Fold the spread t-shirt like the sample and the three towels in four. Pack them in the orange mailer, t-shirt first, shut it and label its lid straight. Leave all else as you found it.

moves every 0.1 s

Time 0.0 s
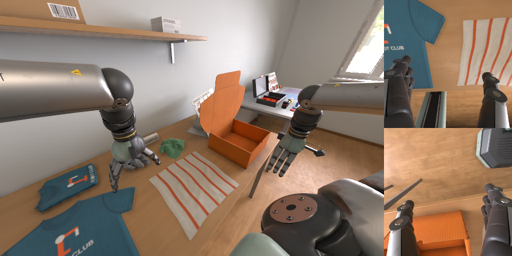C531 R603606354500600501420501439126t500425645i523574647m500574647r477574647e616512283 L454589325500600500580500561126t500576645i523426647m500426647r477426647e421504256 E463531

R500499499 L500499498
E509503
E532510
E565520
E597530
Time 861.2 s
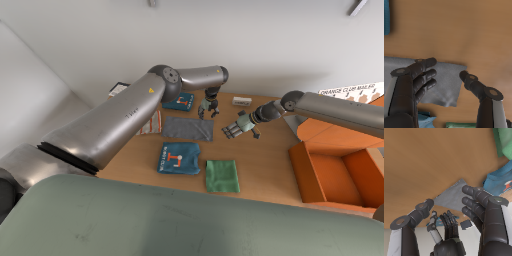C557 R552649344449585515436475427052t500464645i523534646m500534646r477534647e630556278 L525659376499600499599501490043t500531645i523471647m500471646r477471646e479558322 E507557

R499500501500501501500 L503502502501504500500
hold
hold
hold
hold
hold
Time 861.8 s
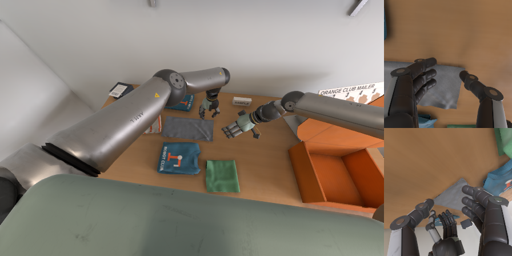C557 R552649344449584515436474428052t500464645i523534646m500534646r477534647e630557278 L526660376499600500599501487043t500531645i523471647m500471646r477471646e483560320 E507557

L497499497
R497499499 L496499496
hold
L497498498
hold
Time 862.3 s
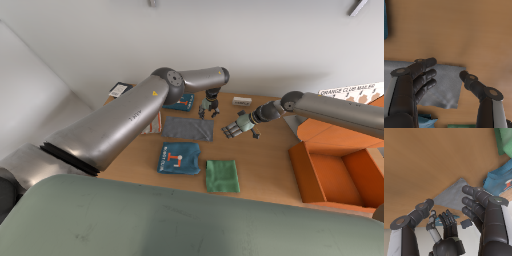C557 R552649344449584515436474428052t500464645i523534646m500534646r477534647e630557278 L526660376499600500599501487043t500531645i523471647m500471646r477471646e482559321 E507557

hold
L498502496
L498505494
L499507493
L500508493
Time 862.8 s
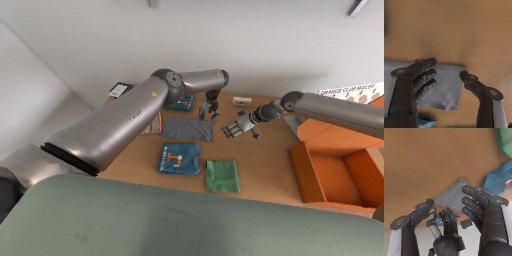C557 R552649344449584515436474428052t500464645i523534646m500534646r477534647e630557278 L526662375499600500599501487043t500531645i523471647m500471646r477471646e481560321 E507557

L500509493
L500509492
L499508493
L499505495
L499504497
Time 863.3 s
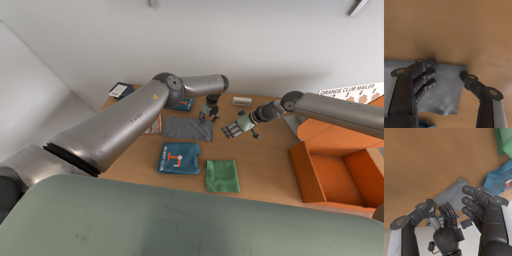C557 R552649344449584515436474428052t500464645i523534646m500534646r477534647e630557278 L527667372499600500599501487043t500531645i523471647m500471646r477471646e481562320 E507557

L498503498
L498502498
L498501498
L498501497
hold
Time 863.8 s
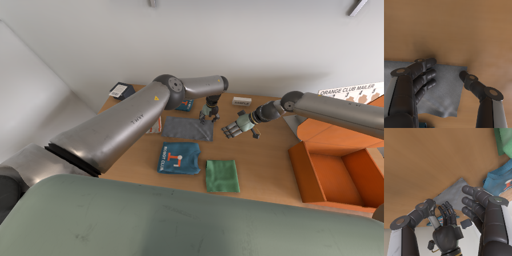C557 R552649344449584515436474428052t500464645i523534646m500534646r477534647e630557278 L527668372500600500599500487042t500530645i523471647m500471646r477471646e482563320 E507557

hold
Lt500499500i500502500m500501500r500502500
Lt500498500r500501500
Lt500494499i500503500m500503500r500503500
Lt500490498i500505499m500505499r500505499
L497501498t500490498i500505499m500505499r500505499
Lt500492498i500505499m500505499r500505499
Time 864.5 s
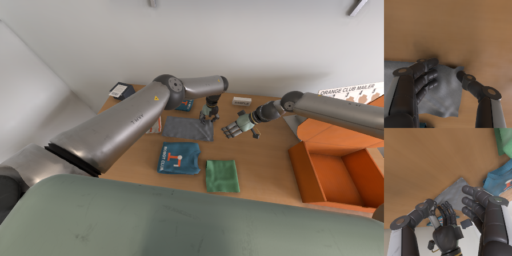C557 R552649344449584515436474428052t500464645i523534646m500534646r477534647e630557278 L527668372499600500599501487031t500523643i523475646m500475646r477475646e482564320 E507557

Lt500494499m500504500r500504500
L498500497t500498500
Lt500498500i500502500m500503500r500503500
Lt500500501
Lt500497500i500503500m500503500r500503500
hold
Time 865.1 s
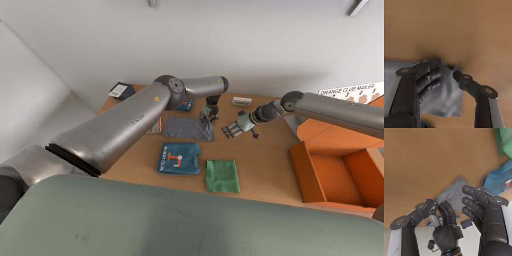C557 R552649344449584515436474428052t500464645i523534646m500534646r477534647e630557278 L527668372499600500599501487022t500518643i523480646m500479645r477479646e482564320 E507557

Lt500496499i500503500m500503500r500504500
Lt500496500i500504500m500503500
Lt500496499m500503499r500504499
Lt500496500i500503500m500503500
Li500503500m500503500r500504500
Lt500497499m500503500r500503500
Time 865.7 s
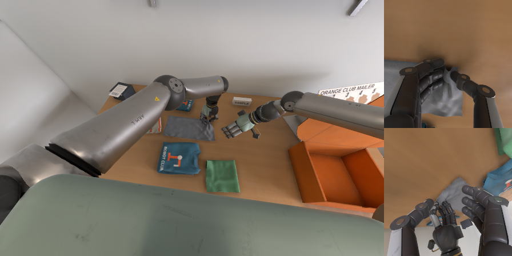C557 R552649344449584515436474428052t500464645i523534646m500534646r477534647e630557278 L527668372499600500599501487012t500513642i523485646m500483645r477484645e482564320 E507557

Lt500497499i500503499m500503500r500503500
Lt500497499m500504499r500503499
Lm500503500r500503500
Lt500497500i500502500
Lm500502500
Lm500502500r500502500
L498499498t500497500i500502500m500503500
L498499498500500499500r500502500
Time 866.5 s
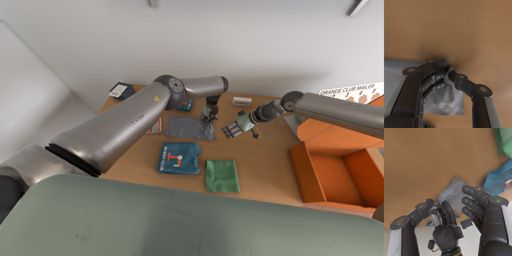C557 R552649344449584515436474428052t500464645i523534646m500534646r477534647e630557278 L527668372499600500599501487004t500509642i523489645m500487645r477488645e482564320 E507557

Li500502500r500502500
Lt500497499i500502500m500503499r500503499
Li500502500m500504499
L499498498t500496499r500503499
hold
L498497498i500501500
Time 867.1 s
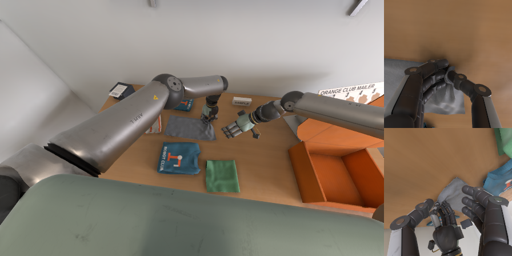C557 R552649344449584515436474428052t500464645i523534646m500534646r477534647e630557278 L527668372500600500599500487002t500508642i523492645m500488646r477490645e481563320 E507557

Li500501500r500502500
Lm500505499
L498498498t500496499i500501500r500502500
Li500501500
hold
Lt500495498i500502500m500506498r500502500
hold
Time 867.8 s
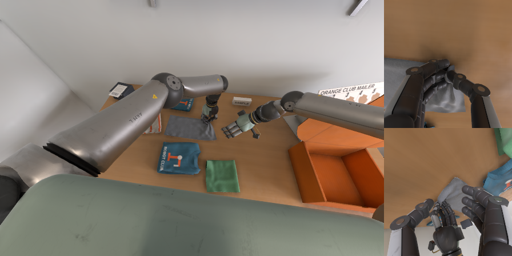C557 R552649344449584515436474428052t500464645i523534646m500534646r477534647e630557278 L527667372500600500599500487002t500507643i523494645m500488647r477492645e481563321 E507557

hold
R498501500500501500500 L497497498500500499500m500507498r500502499
R498502500i500501500m500501500 L496494498500500497500
R497503501500501501500 L495491499500500495500t500495498
R495504502499502501500 L494490499499500495500
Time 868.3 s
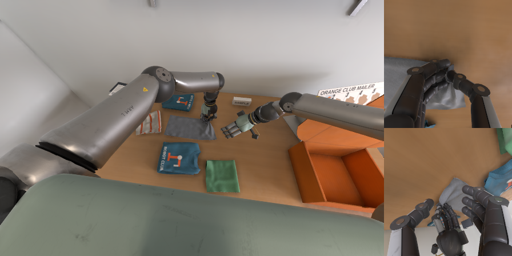C557 R551650345448584516435473429052t500464645i523534646m500534646r477534647e630557278 L526665372505600500599495487002t500507643i523495645m500488647r477493645e475560324 E507557

R494505502499502501500 L494488499499500494500
R494505502500502501500 L495487498499500493500
R494505502500502502500 L494487498499500493500
R494506502499502502500t500499500r500501500 L494487498499500493500
R494506503499502501500 L494487499499500493500
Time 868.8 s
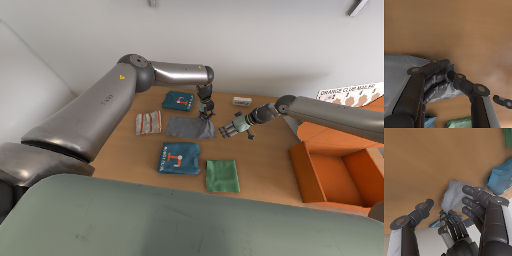C557 R548654347446583516433470432053t500464645i523535646m500534646r477534647e628560280 L524658372517599498598483487002t500507643i523495645m500488647r477493645e460555329 E507557

R493506503500502501500 L494488499499500492500
R492506503500502501500 L494489499499500492500
R492506503499502501500t500499500i500501500m500501500r500501500 L494489499499500493500
R492506503499503501500e493503508 L494489499499500492500
R491506503499503501500 L494490499499500492500
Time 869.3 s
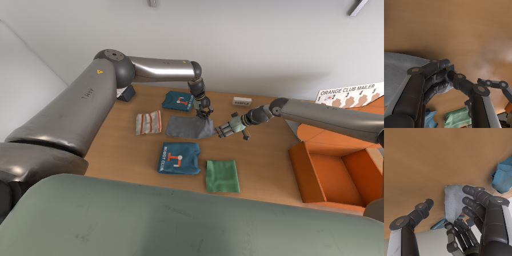C557 R545658349445582517431468435054t500464645i523535646m500535646r477535647e626563283 L522653372531595496594469488002t500507643i523495645m500488647r477493645e446553331 E507557

R491506503499503501500 L494490499499500492500
R491506503499503501500 L493490499498500493500
R490506503499502501500 L493490499498500492500
R489507503499502501500 L494490499499500492500
R490507503499502500500 L494492499499500493500
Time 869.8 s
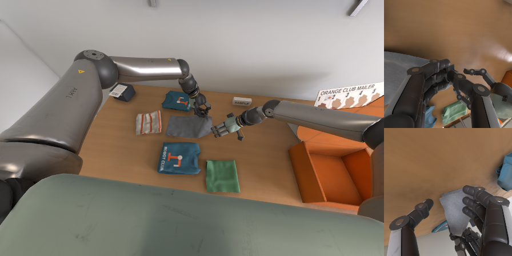C557 R540662351445581518429465439054t500463645i523535646m500535646r477535647e622566286 L519648372544590494589456489002t500507643i523495645m500488647r477493645e434553330 E507557

R491505503499502500500 L495493499499500494500
R493503502499502501500 L497494499500500495500
R495502501 L497496499500500496500
R497501500500501500500 L498498498
hold
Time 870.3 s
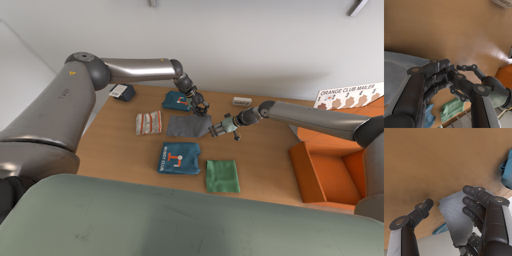C557 R537663352445581518427464442054t500463645i523535646m500535646r477535647e620568288 L518646372550587494586450489001t500507643i523495645m500488647r477493645e428554330 E507557

hold
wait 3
L501499500
hold
hold
hold
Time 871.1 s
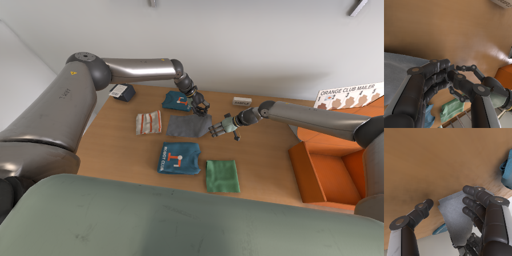C557 R537663352445581518427464442054t500463645i523535646m500535646r477535647e620568288 L519646372550587494586450489001t500507643i523495645m500488647r477493645e428554330 E507557

hold
R499499502501497500500
R498500504502495500500
R497500507502493500500
R497500508503491500500
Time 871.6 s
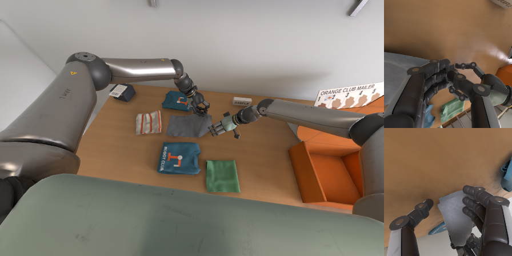C557 R537664354443581516432465436054t500463645i523535646m500535646r477535647e618568290 L518646372550587494586450489001t500507643i523495645m500488647r477493645e428554330 E507557

R497500509504489500500
R497501509504488500500
R496500510504488500500
R495500509504488500500t500499500i500501500m500501500r500501500
R495501507504488500500
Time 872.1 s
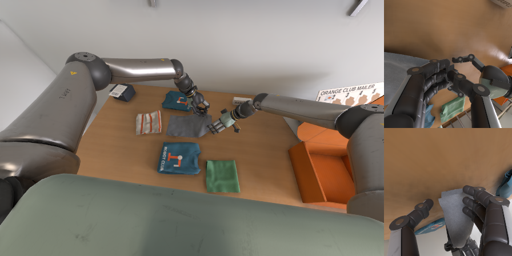C557 R535664360440580508450471419054t500463645i523535646m500535646r477535647e611567296 L519646372550587494586450489001t500507643i523495645m500488647r477493645e428554330 E507557

R495501507504488500500
R494500507505488500500t500499500m500501500
R494500506505487501500i500501500r500501500
R494501505505487501500t500499500
R494501504505487501500
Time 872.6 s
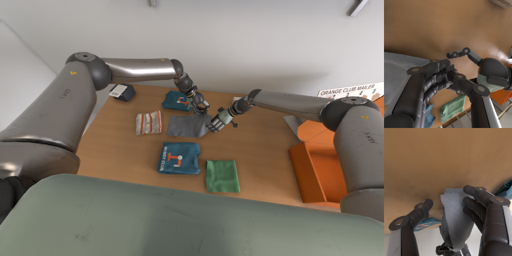C557 R532665364438578500471478407056t500462645i523536646m500536646r477536646e603567302 L519646372550587494586450489001t500507643i523495645m500488647r477493645e428554330 E507557

R492500503504489501500
R491500502503490501500
R490500501502493501500
R489500500502495500500
R488500498502495500500
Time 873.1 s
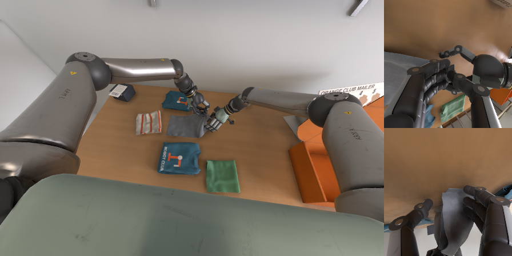C557 R526666365437578495486482403056t500462645i523536646m500536646r477536646e596567306 L519646372550587494586450489001t500507643i523495645m500488647r477493645e428554330 E507557

R488500497501496501500
R490500496
R492499494499500500500i500499500 Lr500501500
R493498491498502499500
R493498489497503499500t500501500m500499500r500499500
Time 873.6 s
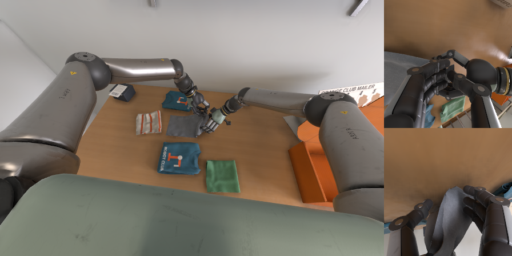C557 R522666362437578493487481403056t500462645i523536646m500536646r477536646e594567307 L519646372550587494586450489001t500507643i523495645m500488647r477494645e428554329 E507557

R495498489497505499500t500504500i500499500m500498500r500498500 Li500501500r500501500
R496498488497508499500t500501500m500499500r500499500
R497497487497510499500t500502500i500499500m500499500r500499500e513499493
R499496487496511499500t500505499i500496500m500497500r500497500 Lt500494498r500501500
R500495488497511498500t500501500i500500501m500500501r500500501
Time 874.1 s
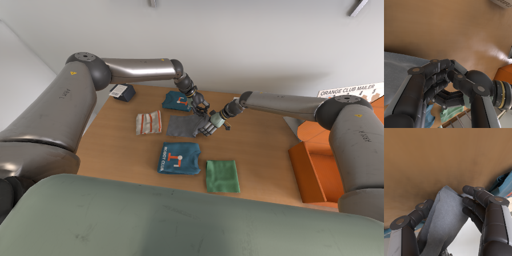C557 R520665356438579498470475408051t500466645i523534646m500534646r477534647e600567303 L519646372550587494586450489001t500507643i523496645m500488647r477494645e428554330 E507557

R500495488496512498500t500504500i500498500m500498500r500498500 Lm500507498
R499495490496512498500t500507499i500496499m500496499r500496499 Lm500508498r500501500
R500495491496513499500t500510498i500494499m500494499r500494499 Li500501500
R500495492496513499500t500510498i500494499m500494499r500494499 Lt500494497r500502499
R501496492497513499500t500508499i500495500m500495500r500495500
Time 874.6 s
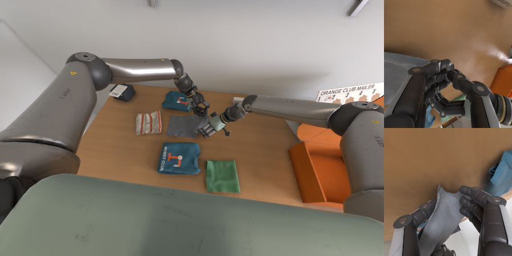C557 R520663352441580507449470420036t500475643i523529646m500529646r477529646e608568299 L519646372550587494586450489001t500507644i523496645m500488647r477495645e428554330 E507557

R501496493497512499500t500504500m500496500r500496500
R501496494497510499500 Lr500501500
R501496496497508499500t500498501m500499500r500499500
R500498497498506500500t500494501i500502500m500502500r500502500
Rt500492502i500503501m500503501r500503501
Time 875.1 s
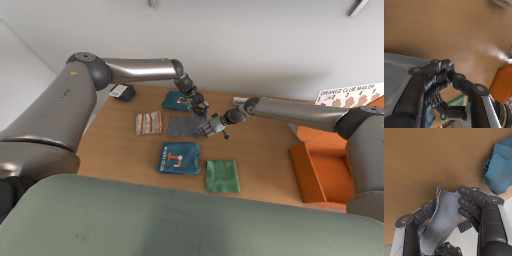C557 R521662350444582513436467431034t500475644i523527646m500526646r477527646e612569296 L519646372550587494586450489001t500507644i523496645m500488647r477496645e429554330 E507557

Rm500503501
hold
Rt500498500r500501500
hold
hold
R500498500500501499500t500502500i500498500m500498500r500498500
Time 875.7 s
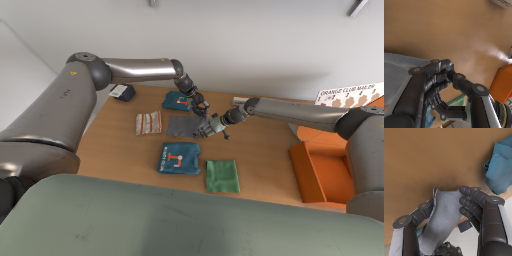C557 R521662350443581513436467431041t500470645i523529647m500529647r477529647e612569295 L519646372550587494586450489001t500507644i523496645m500488647r477496645e429554330 E507557

Rt500504499
R500499501t500507498i500496499m500496499r500496499
R500500501499501500500t500510498i500494499m500494499r500495499
R500499501t500509498r500495499
R500499501500501499500i500495499m500495499r500495499
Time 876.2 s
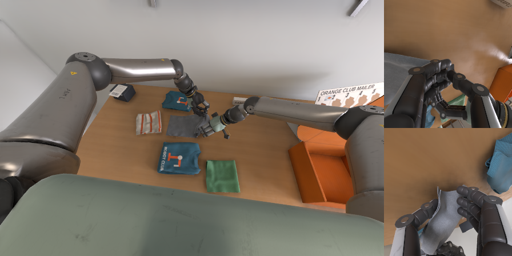C557 R521661351444582513435466432028t500478643i523523646m500523646r477524646e611569296 L519646372550587494586450489001t500507644i523496645m500488647r477496645e429554330 E507557

R501499501500501499500t500506499i500496499m500496499r500495499
R501499501i500496500m500496500
R500499501500501500500t500504500i500497500m500497500r500497500
R500499501t500504500i500497500m500497500r500497500
R500499501500501499500i500497500m500497500
